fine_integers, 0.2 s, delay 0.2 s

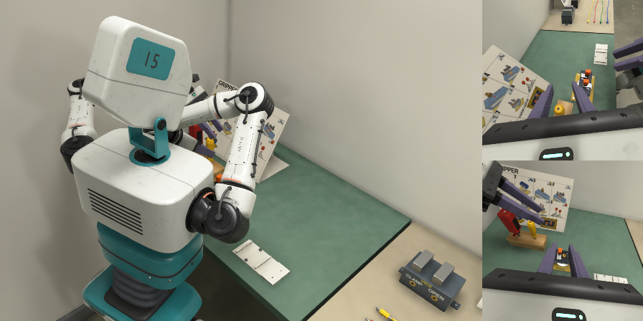R 378 42 269, 72 -19 -67, -24 -97 1, 30. L 522 102 250, 6 -70 -71, -100 -8 0, 48. Base. Camera -569 -616 1068, 71 39 -59, 51 -86 4
37794,4229,26890,27494,-3305,12304,2953,52197,10218,25036,18459,-16991,7564,4791,0,0,0

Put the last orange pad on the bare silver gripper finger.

done
